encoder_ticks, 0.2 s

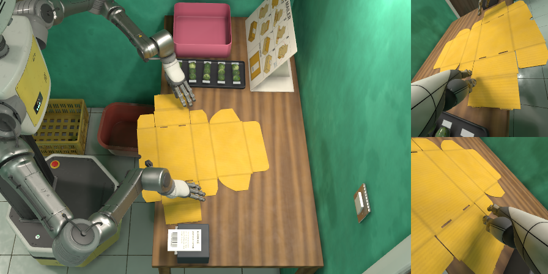R joints 57 60 -86 114 45 -54 60, 576 -217 846, -24 -10 -97, 90 35 -26, 40, tips 30 104 101, 29 155 104, 5 166 110, -19 157 105. L joints 20 58 -40 116 55 -62 2, 531 296 831, -12 13 -98, -67 72 18, 39, tips 30 -104 101, 28 -154 107, 5 -165 111, -19 -156 105. Torso joints 782. Base. Camera 668 -899 2418, 1 52 -85, 100 4 4
2700,2730,1065,3343,2561,1436,2733,40,30,104,101,29,155,104,5,166,110,-19,157,105,2281,2710,1590,3369,2679,1347,2070,39,30,-104,101,28,-154,107,5,-165,111,-19,-156,105,782,0,0,2048

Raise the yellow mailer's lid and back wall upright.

2659,2712,1071,3407,2451,1401,2811,40,31,104,101,29,156,104,5,166,109,-19,156,106,2295,2719,1606,3337,2746,1387,1996,39,31,-105,102,29,-156,103,5,-166,111,-19,-156,105,783,0,0,2048
